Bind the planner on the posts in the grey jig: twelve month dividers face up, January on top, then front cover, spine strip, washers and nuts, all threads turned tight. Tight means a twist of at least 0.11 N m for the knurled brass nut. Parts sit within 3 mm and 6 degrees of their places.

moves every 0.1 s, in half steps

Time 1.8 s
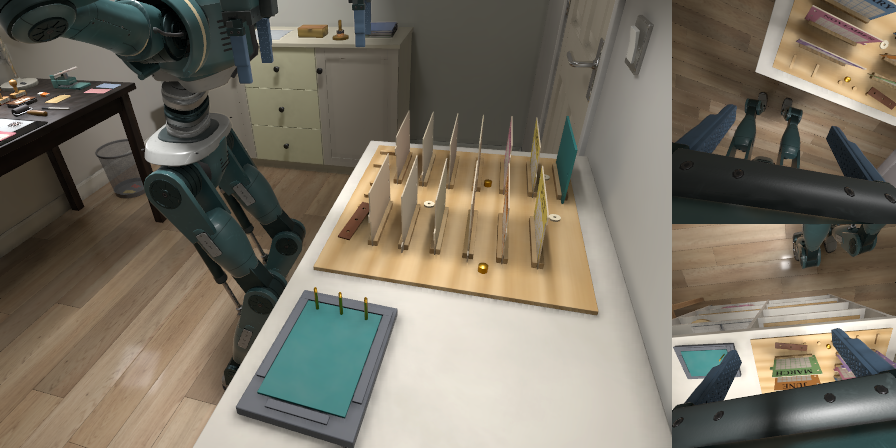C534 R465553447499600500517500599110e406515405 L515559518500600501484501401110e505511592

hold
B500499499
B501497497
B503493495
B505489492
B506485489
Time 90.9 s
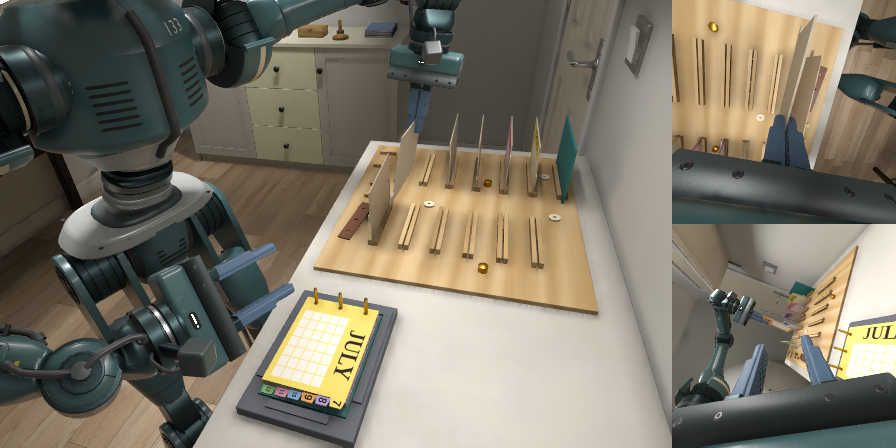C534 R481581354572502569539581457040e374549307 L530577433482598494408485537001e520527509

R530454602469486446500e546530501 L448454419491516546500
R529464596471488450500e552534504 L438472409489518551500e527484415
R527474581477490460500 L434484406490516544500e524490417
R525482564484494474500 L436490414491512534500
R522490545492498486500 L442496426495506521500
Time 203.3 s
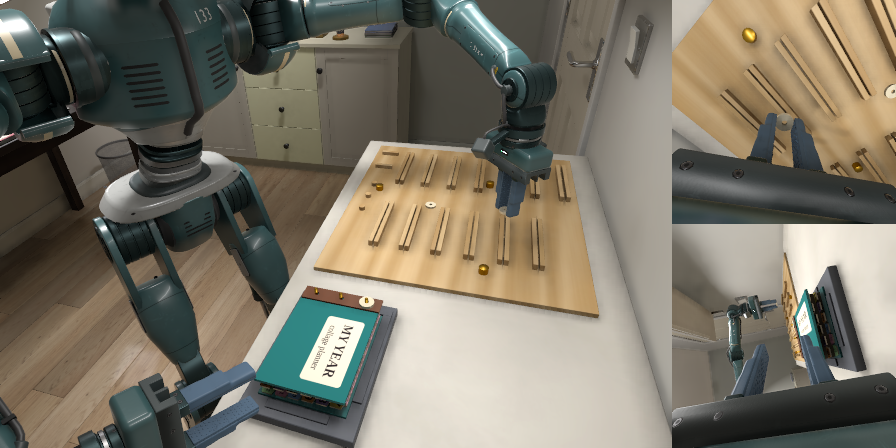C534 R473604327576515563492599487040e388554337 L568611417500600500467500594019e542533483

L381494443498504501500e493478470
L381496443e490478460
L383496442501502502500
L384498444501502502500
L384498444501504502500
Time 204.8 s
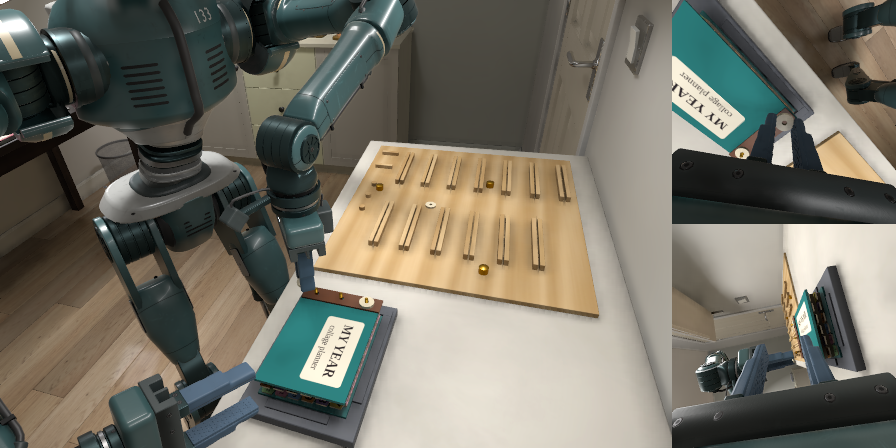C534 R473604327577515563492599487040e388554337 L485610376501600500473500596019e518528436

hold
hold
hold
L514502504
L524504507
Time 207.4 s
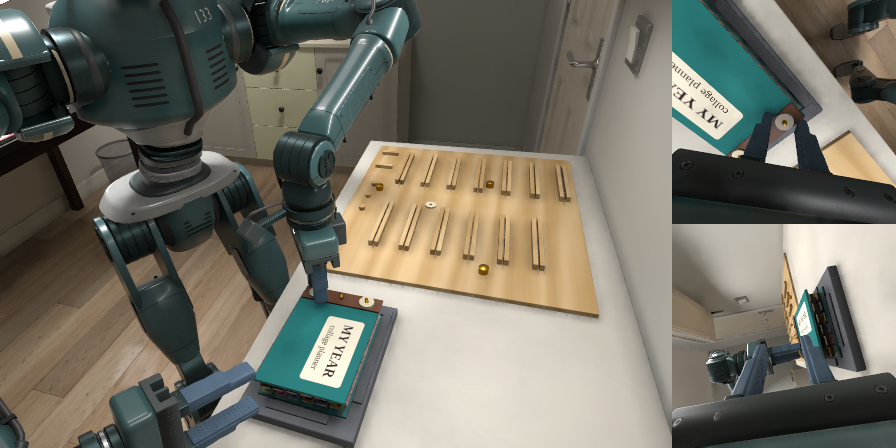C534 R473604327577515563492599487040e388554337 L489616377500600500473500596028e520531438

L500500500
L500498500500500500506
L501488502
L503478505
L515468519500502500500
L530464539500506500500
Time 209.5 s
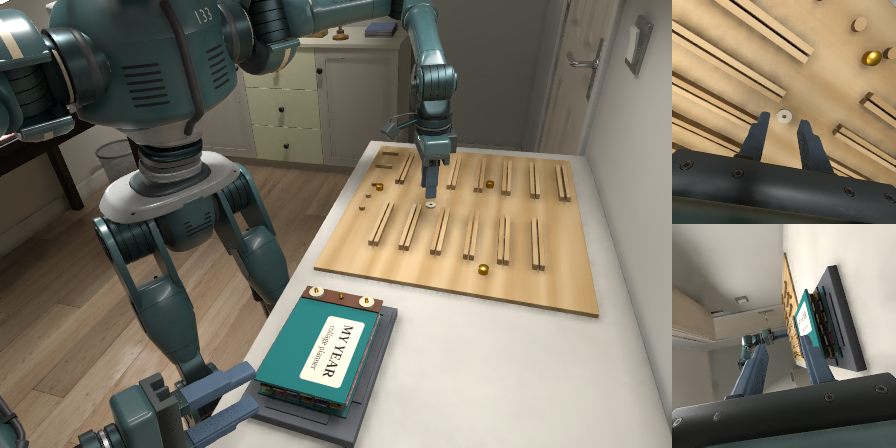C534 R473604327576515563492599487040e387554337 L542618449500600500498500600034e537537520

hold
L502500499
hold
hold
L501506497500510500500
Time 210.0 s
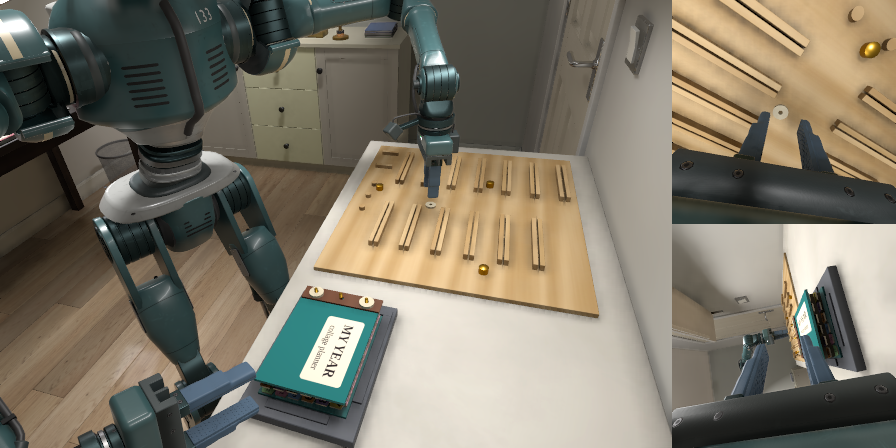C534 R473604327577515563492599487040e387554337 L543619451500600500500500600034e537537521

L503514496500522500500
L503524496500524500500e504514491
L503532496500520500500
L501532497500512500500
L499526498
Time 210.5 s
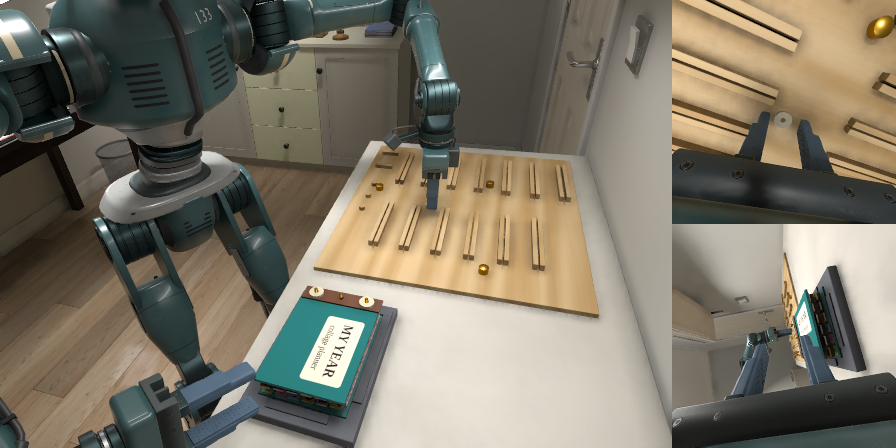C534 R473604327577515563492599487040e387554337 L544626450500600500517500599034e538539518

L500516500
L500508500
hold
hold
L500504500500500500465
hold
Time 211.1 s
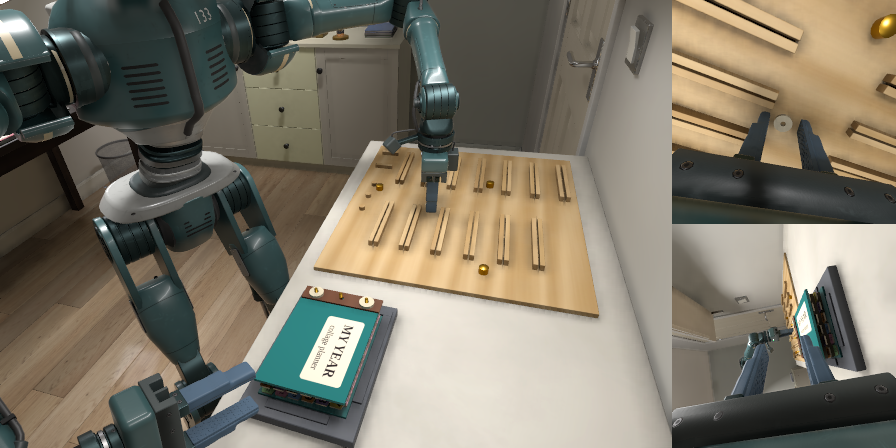C534 R473604327577515563492599487040e387554337 L543627450500600501517499599032e538540518

hold
hold
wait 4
L500500500
L500492500
L499476498
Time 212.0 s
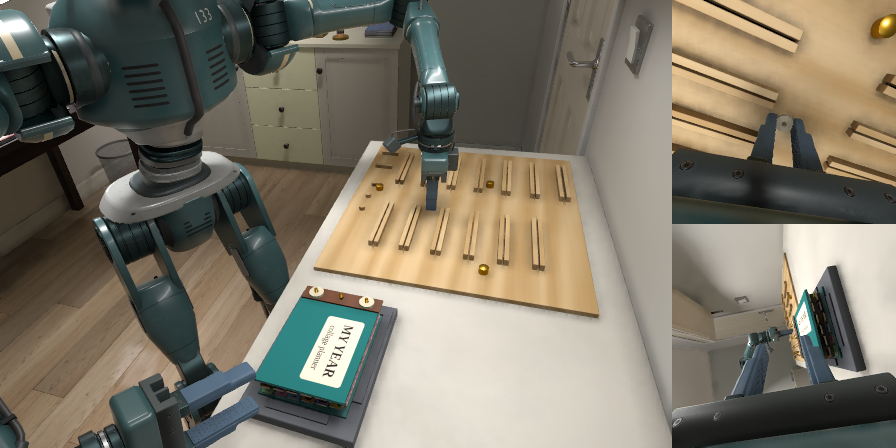C534 R473604327576515563492599487040e387554337 L544626450500600500517500599019e538540518

L496462493
L482452475500498500500
L468450453500496500500
L450454427500496500500
L436460405500496500500e521476407
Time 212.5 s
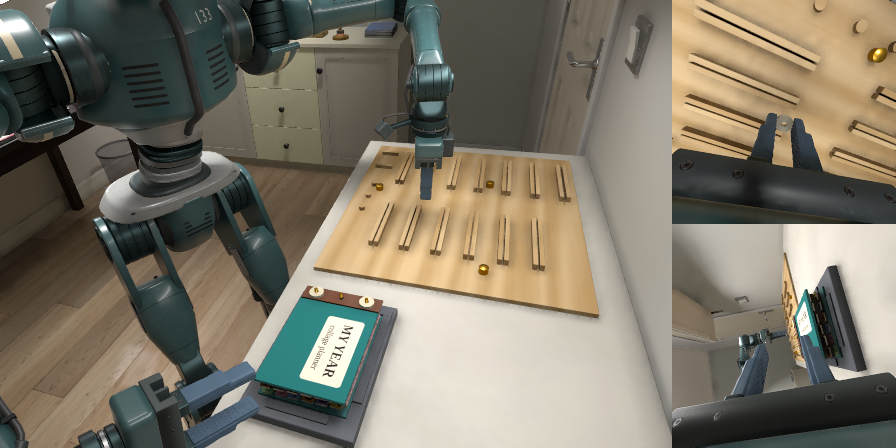C534 R473604327577515563492599487040e387554337 L539616443500600500515500599019e540536512

L428472396500494500500e517474387
L427482394498492501500e508478384
L425488393498492501500
L425492393499494503500
L425496393499494503500
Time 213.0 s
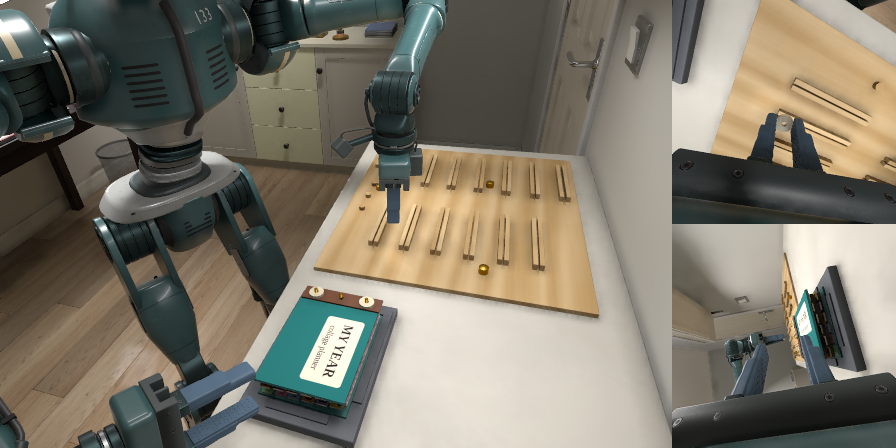C534 R473604327577515563492599487040e387554337 L521610416500600500509500600019e541532480

L425498393498494501500
L424496391500492500500
L425498393500492500500e448500385
L429502397
L436506405497496499500
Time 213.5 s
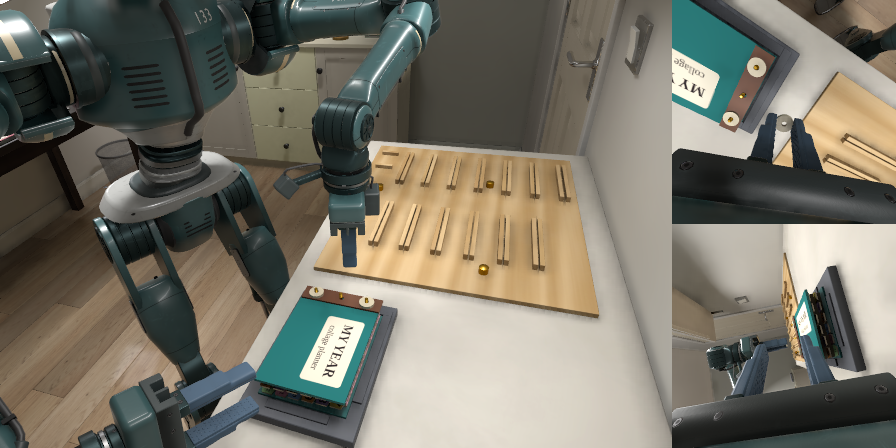C534 R473604327577515563492599487040e387554337 L499610384500600501503499600019e530533449

L451506429498496501500
L468506453
L486504478
hold
hold
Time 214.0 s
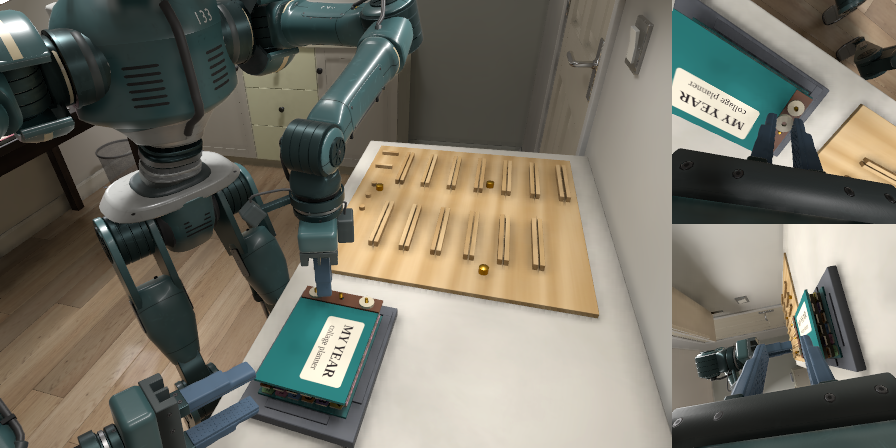C534 R473604327577515563492599487040e387554337 L492611373500600500501500600019e522536439

hold
L513502500
L525504500
L530506500
L525506500
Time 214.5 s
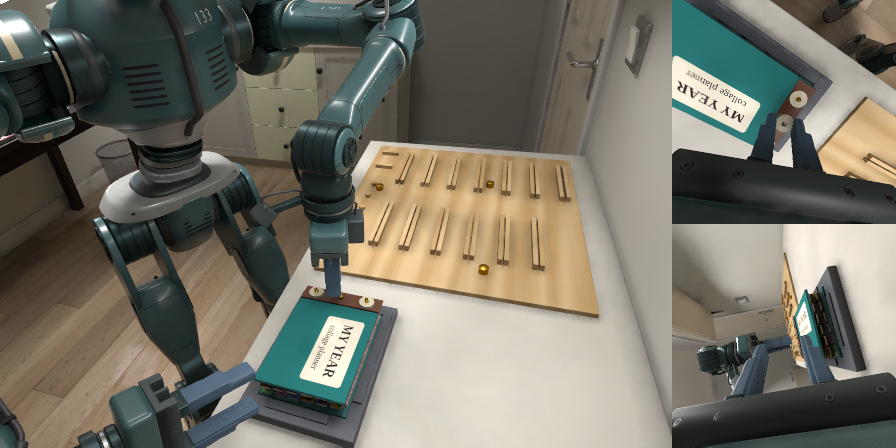C534 R473604327577515563492599487040e387554337 L496611373500600500501500600019e523536440

L515506499
L506506499
L500508500
L500508500
L500508500
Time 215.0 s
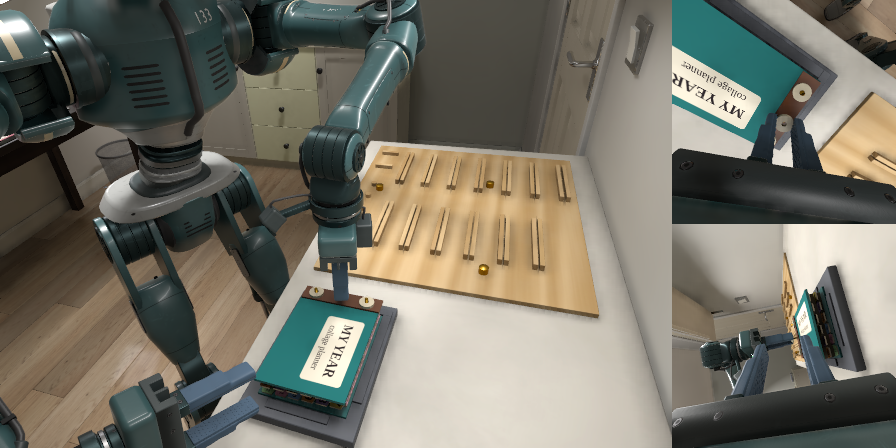C534 R473604327577515563492599487040e387554337 L498613373500600500501500600019e524537441

L500506500
L500506500
L500508500
hold
L500506500
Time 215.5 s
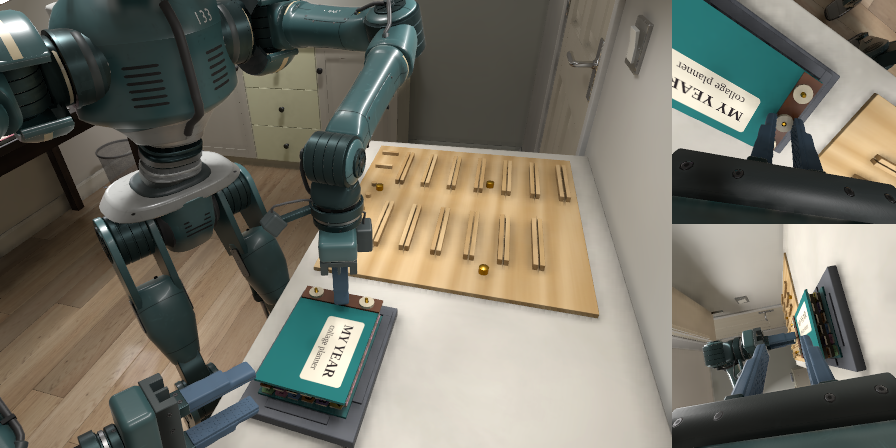C534 R473604327577515563492599487040e387554337 L498615373500600500501500600019e523538440

hold
hold
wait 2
L500502500
L500504500
L501504502500500500510
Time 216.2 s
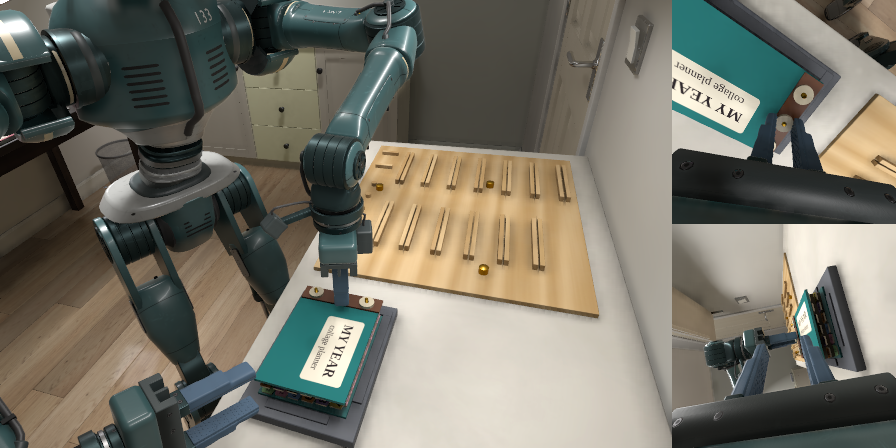C534 R473604327577515563492599487040e387554337 L498616373500600500501500600019e523539440

hold
hold
hold
L499498498500498500493
L500490500
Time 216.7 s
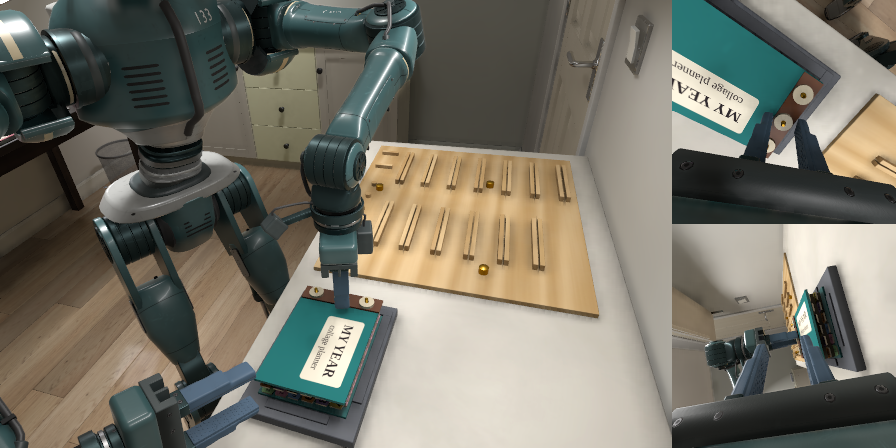C534 R473604327577515563492599487040e387554337 L498616373500600500500500600023e523539440

L503478505500500500500
L518468520500502500500
L535464540500504500500
L558472566500508500500
L576486586500510500500
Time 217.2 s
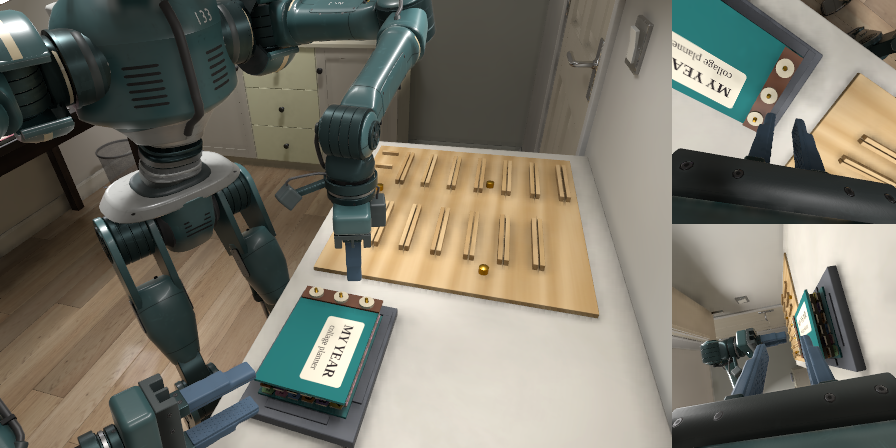C534 R473604327577515563492599487040e387554337 L504609381500600500503500600022e530534450

L586498597500510500500
L591504601500512500500
L591508603502512499500e537496612
L591508603502512499500e527498610
L589508602502512499500e518502610
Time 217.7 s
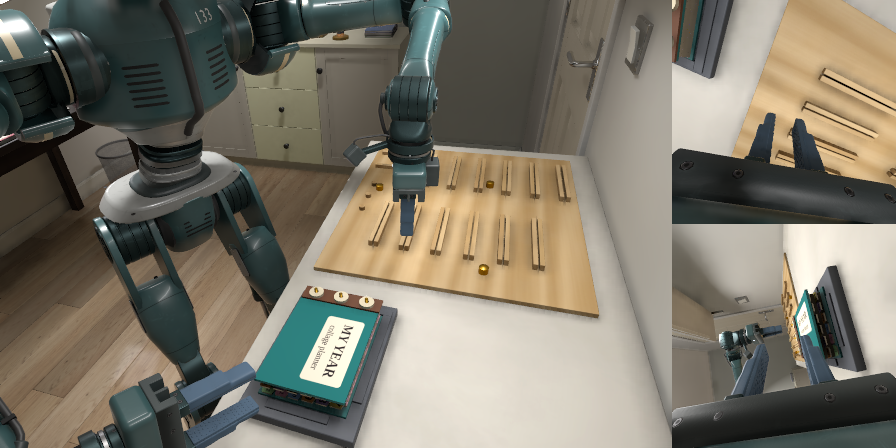C534 R473604327577515563492599487040e387554337 L527609408500600500514500599022e541533479

L590510604500512500500e509504611
L590510604500510500500e501506608
L591508603502510499500
L589508602502512499500
L591510601502512499500
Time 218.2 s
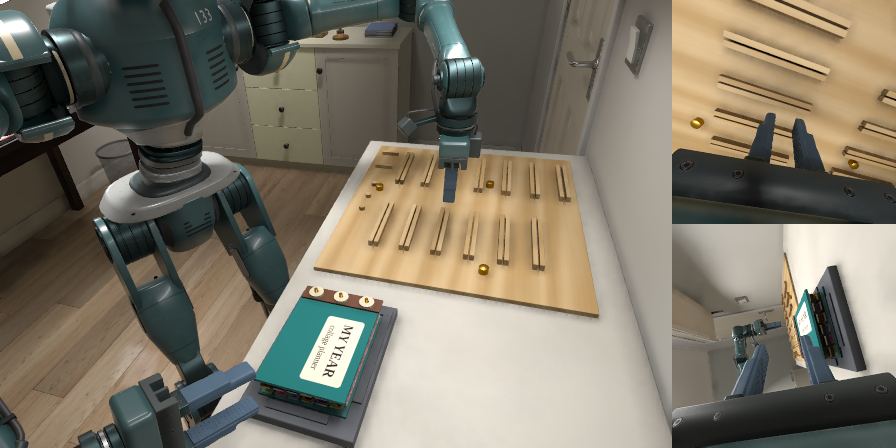C534 R473604327577515563492599487040e387554337 L550612435500600500524500597022e541536507

L591514603500510500500
L589520602500510500500
L584524598500508500500
L577524588501508497500e484506538
L560520570501506497500
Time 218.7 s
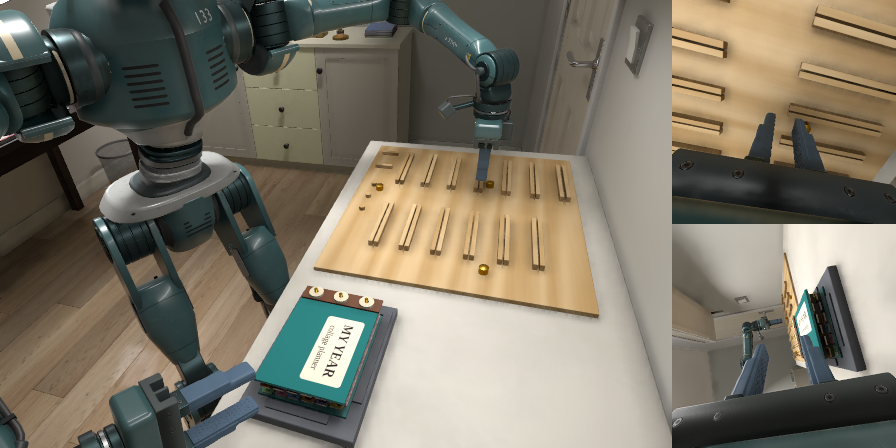C534 R473604327577515563492599487040e387554337 L572617461499600500531500595022e536540523

L540514545
L520508521
hold
L500500500500502500500
hold
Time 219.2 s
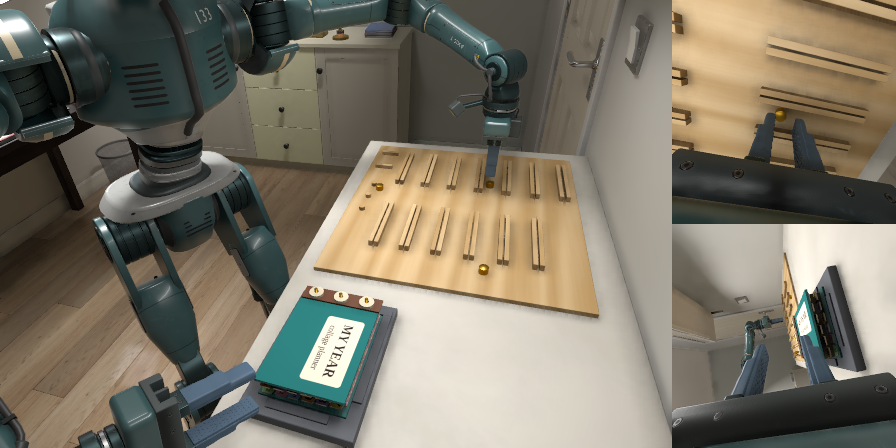C534 R473604327577515563492599487040e387554337 L578619467500600500533500594022e535540525

hold
L503508496500498500505
L503518494
L503530494500498500500
L503534496
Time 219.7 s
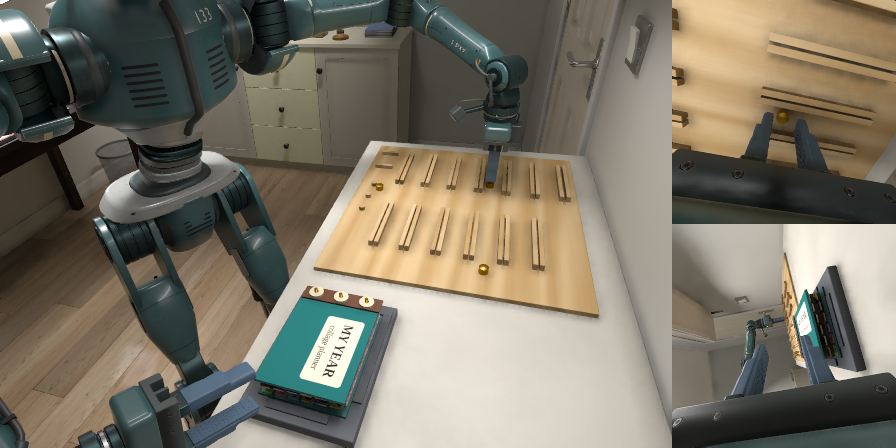C534 R473604327576515563492599487040e387554337 L578621467500600500533500594027e536541523

L502526499
L500514500
hold
hold
L500500500
L500500500500500500473
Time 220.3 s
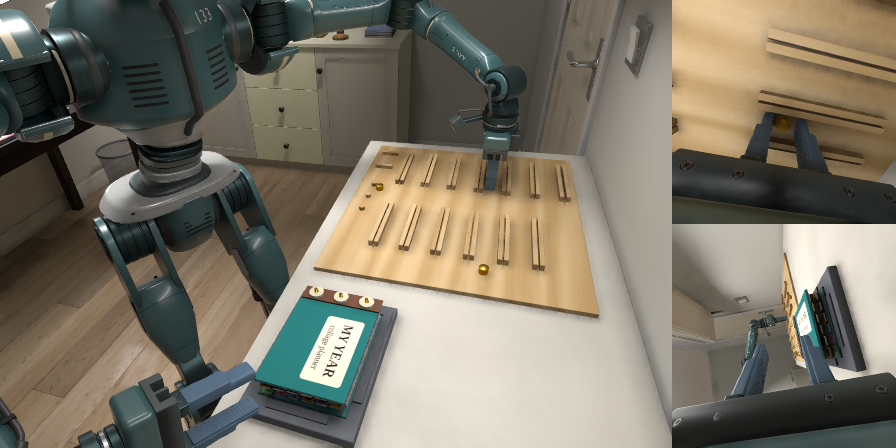C534 R473604327577515563492599487040e387554337 L578626466500600500532500595027e537542522

hold
hold
hold
hold
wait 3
L500494500
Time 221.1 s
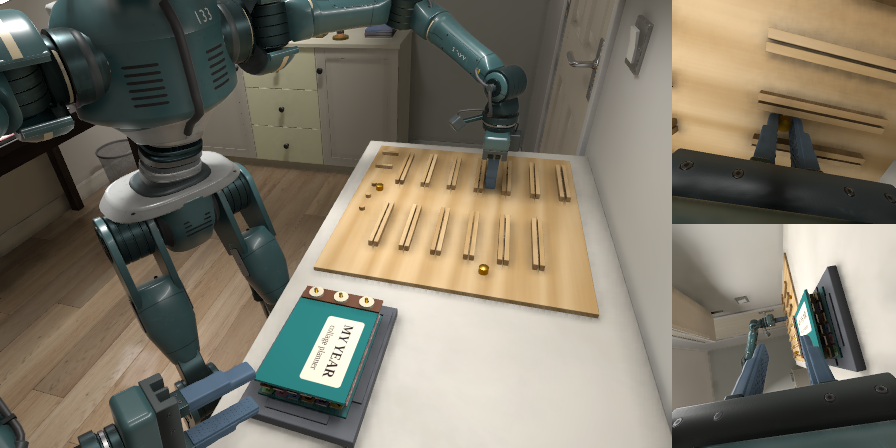C534 R473604327577515563492599487040e387554337 L578626466500600500532500595015e537542522

L500488500
L499474498500498500500
L494462492500496500500
L478454471500490500500
L460454447500484500500
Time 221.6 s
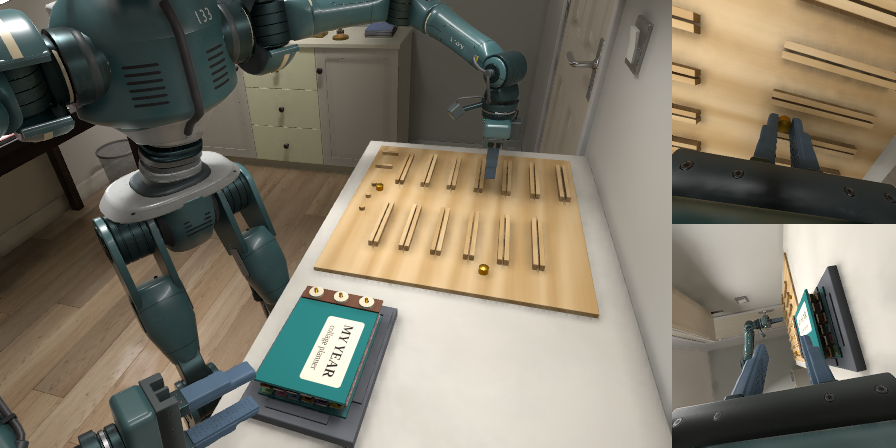C534 R473604327576515563492599487040e387554337 L577619464500600500529500596015e536540523

L440462421501476502500
L427470405501468502500e517478450
L419476396500466500500
L417478392500464500500
L418488394501462502500
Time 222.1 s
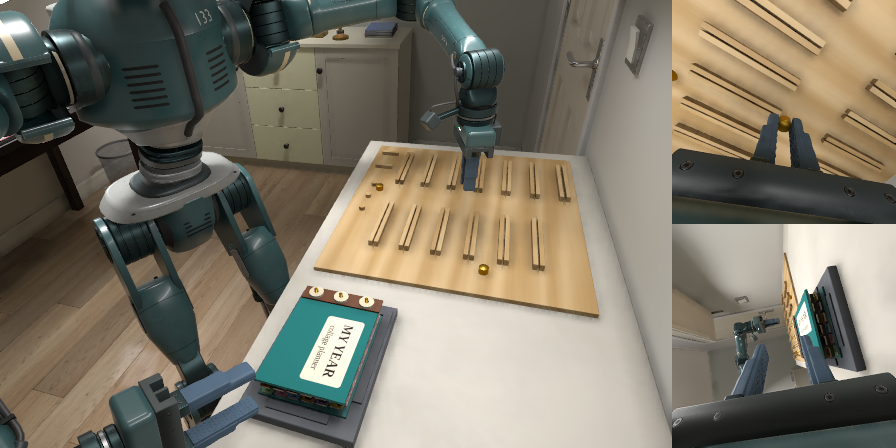C534 R473604327577515563492599487040e387554337 L556610437500600500499500600015e540535510

L417494392499462503500
L416496390498462501500
L416496390498462501500e501488395
L417496392500462500500e492488388
L417496392500462500500e484492390
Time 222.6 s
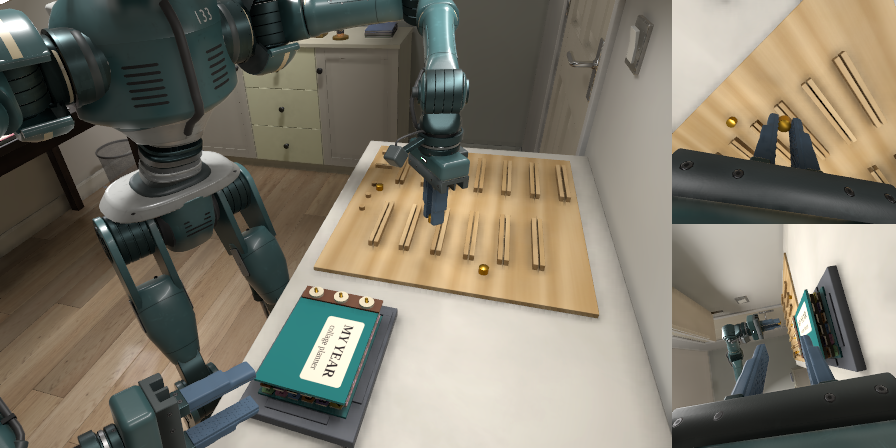C534 R473604327577515563492599487040e387554337 L537609411500600500469500595015e542533483

L416496393498462501500e475496391
L415496391498462501500
L417500392500462500500
L417500392500464500500
L420504398498468501500
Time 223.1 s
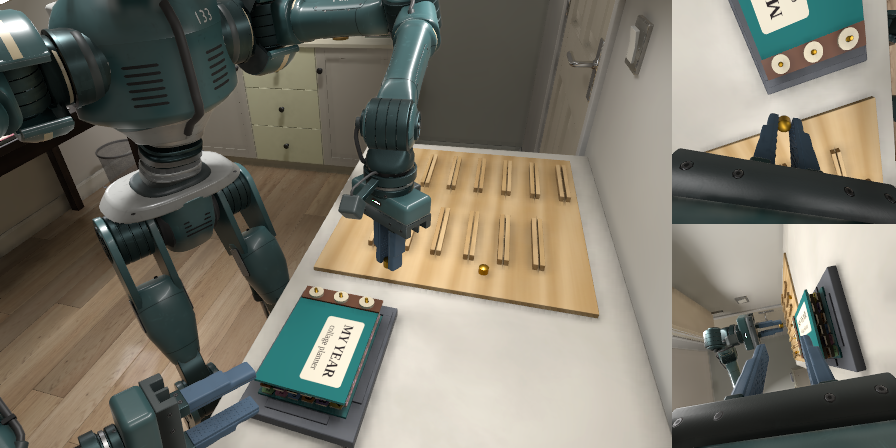C534 R473604327577515563492599487040e387554337 L513609380500600501436500577015e532533453

L425506406498472501500
L443506428498480501500
L462504450500486500500
L482504475
hold
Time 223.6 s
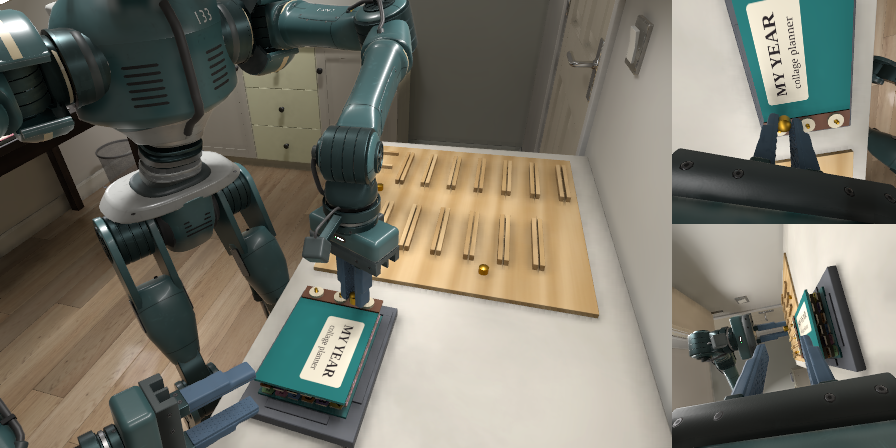C534 R473604327577515563492599487040e387554337 L502610365500600501426500568015e519537436

L503500501498500501500
hold
hold
L509502509500488500500
L518504517500476500500
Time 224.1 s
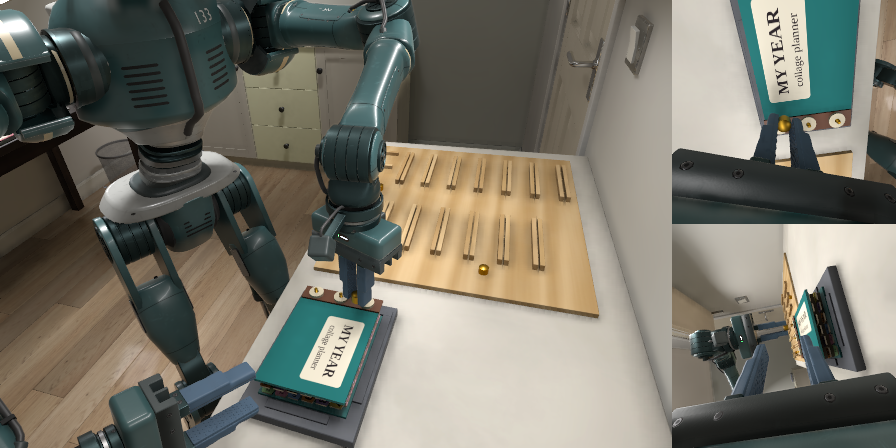C534 R473604327577515563492599487040e387554337 L504610367500600500423500563015e520537437

L523504522500472500500
L518504517500476500500
L510506510502486499500
L502508504
L500508500
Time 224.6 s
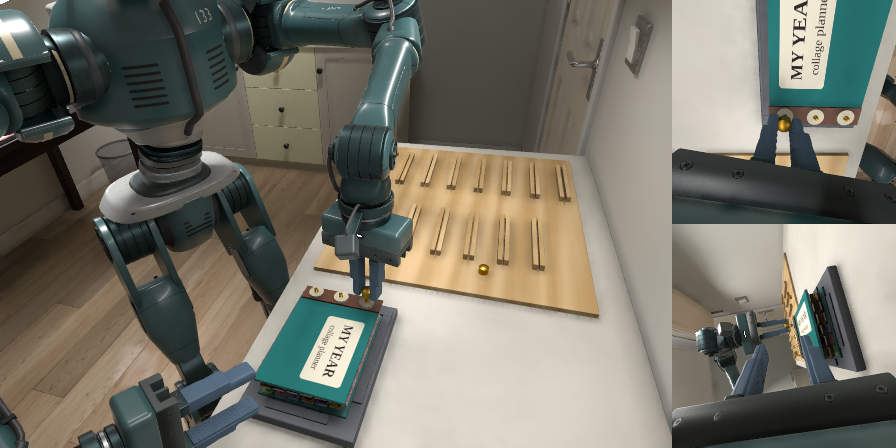C534 R473604327577515563492599487040e387554337 L507612370500600501415500552015e523537440

L500506500
L500506500
L500508500
L500508500
L500510500
L500512500
L500514500500500500500
hold
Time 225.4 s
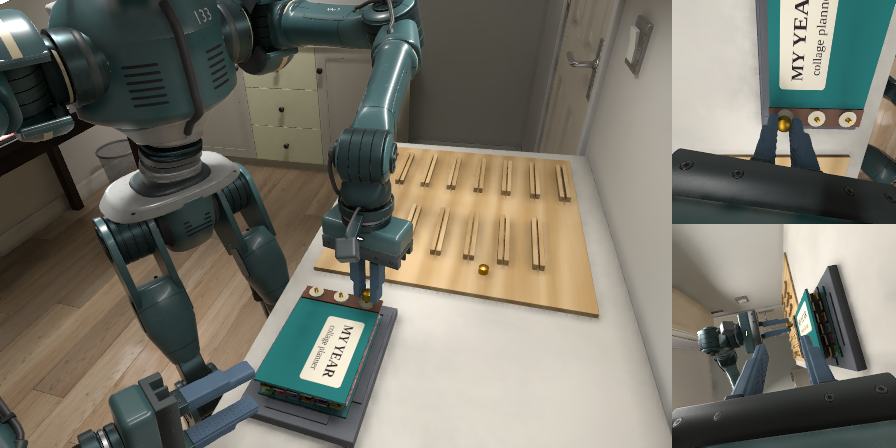C534 R473604327577515563492599487040e387554337 L507613370500600500415500552015e523537440

hold
L500508500
L500504500
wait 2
L501504502
hold
L499504503
hold
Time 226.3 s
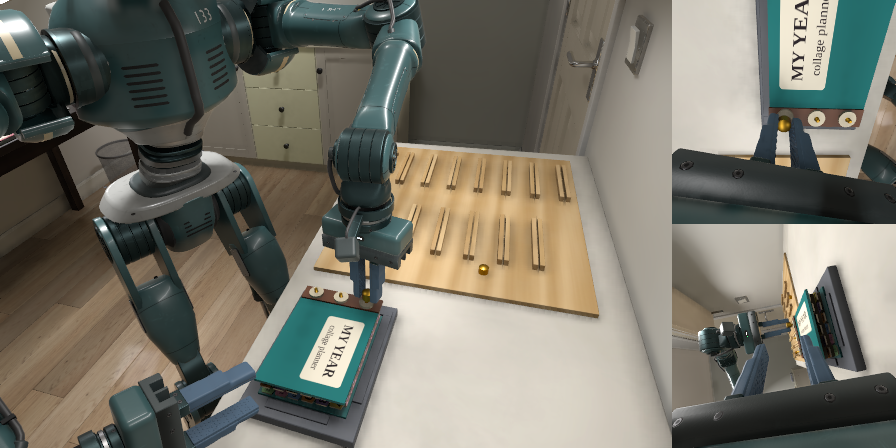C534 R473604327577515563492599487040e387554337 L507613370500600500415500552015e523537440

L498504501
L497504499
hold
L499504498
hold
L504500498
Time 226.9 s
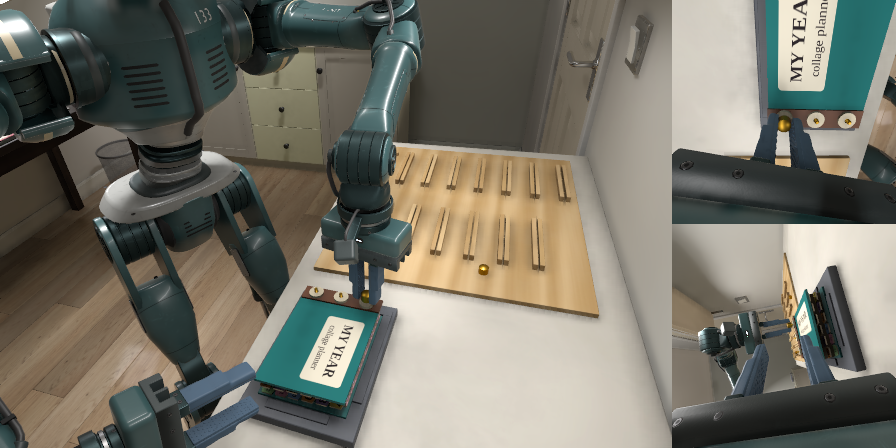C534 R473604327577515563492599487040e387554337 L507613370500600500415500552015e523538440

L504500500
hold
L504500503
hold
L502502504
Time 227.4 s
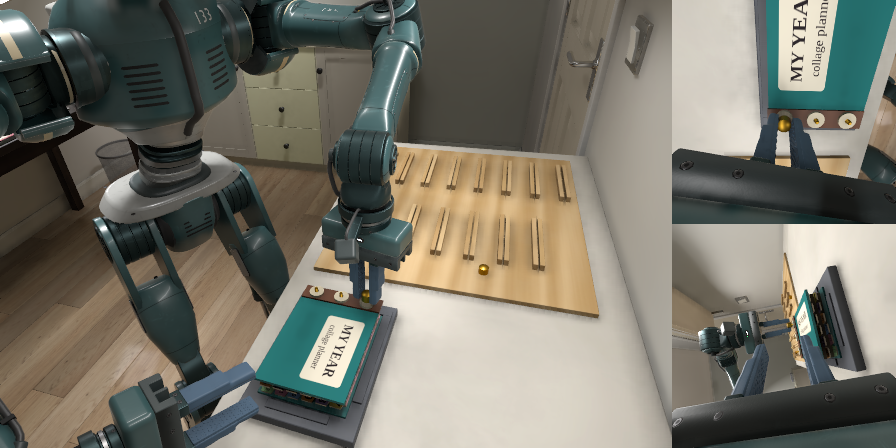C534 R473604327577515563492599487040e387554337 L507613370500600500415500552015e523538440

L501504502
L503506501
L503508501
hold
hold
hold
